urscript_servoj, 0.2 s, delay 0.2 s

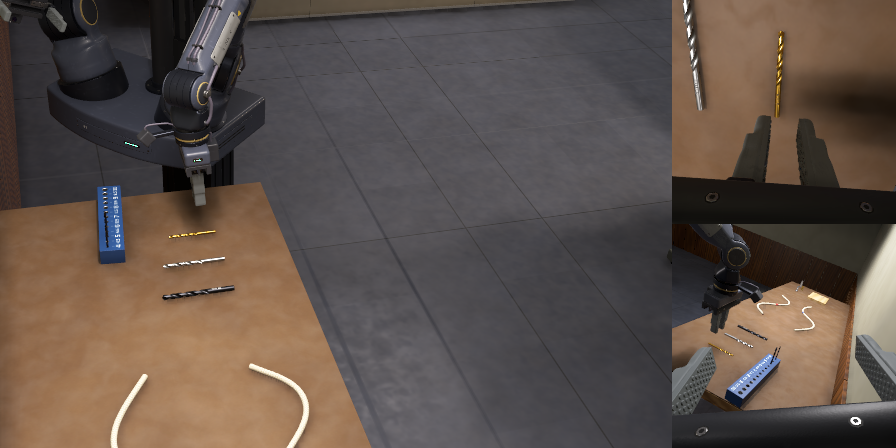R joints -14 -17 -11 141 86 50 30, 319 -50 310, 44 89 -7, 83 -38 40, 110. L joints 24 12 5 110 -33 52 134, 382 389 84, 3 11 -99, -72 -69 -10, 20. Torso joints 487. Camera 1645 1285 1158, -73 -34 -59, -47 88 7
servoj([-0.2496, -0.2998, -0.1915, 2.4690, 1.4928, 0.8689, 0.5155]) # right
rq_move(0) # right
servoj([0.4185, 0.2068, 0.0895, 1.9195, -0.5754, 0.9117, 2.3310]) # left
rq_move(209) # left
set_torso([0.487])

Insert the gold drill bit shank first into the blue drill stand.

servoj([-0.2495, -0.2990, -0.1920, 2.4683, 1.4919, 0.8704, 0.5156]) # right
servoj([0.2618, 0.5002, 0.0373, 1.7378, -0.7542, 1.1586, 2.5719]) # left
